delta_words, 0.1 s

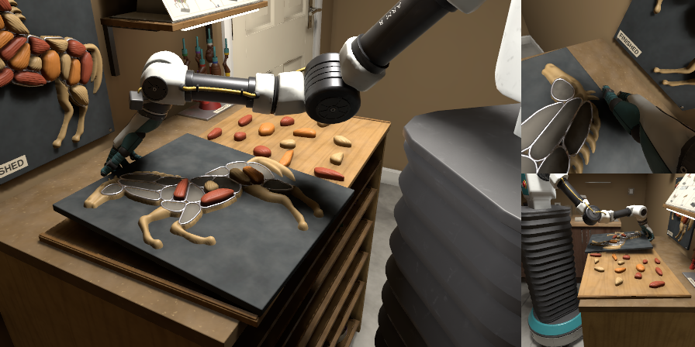R -248 432 789, 20 97 -14, -96 23 17, 0, tips 64 96 79, 23 79 104, 5 84 111, -13 79 106, -32 69 91. Base. Camera 471, -1 47 88, 100 1 0

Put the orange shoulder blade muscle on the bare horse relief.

R right 10 up 7 near 8 tipleft 1t501499500i499492496m500500501l500500500 B500500500
